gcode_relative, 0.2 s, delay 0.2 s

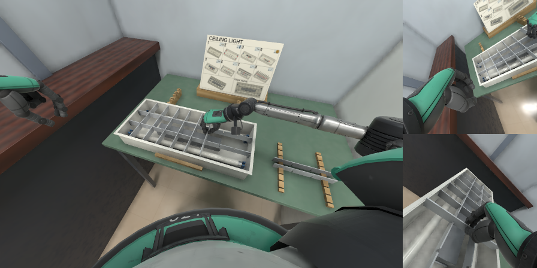R 458 -127 107, 9 13 -99, 47 87 15, 0, tips 14 41 123, 23 52 125, 6 52 125, -10 43 56, -22 42 51. L 408 309 340, 0 0 -100, -94 35 0, 18, tips 15 -30 124, 24 -63 125, 6 -64 125, -10 -40 66, -21 -40 59. Base. Head -12 51. Camera 86 -16 593, 59 -13 -79, -20 -98 1

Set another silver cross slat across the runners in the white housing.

T1 G91 G1 X0.1 Y0.3 Z-4.1 A0.6 B0.4 C-0.7 S0.0
T2 G91 G1 X0.0 Y0.0 Z0.0 A0.0 B0.0 C0.0 S18.1
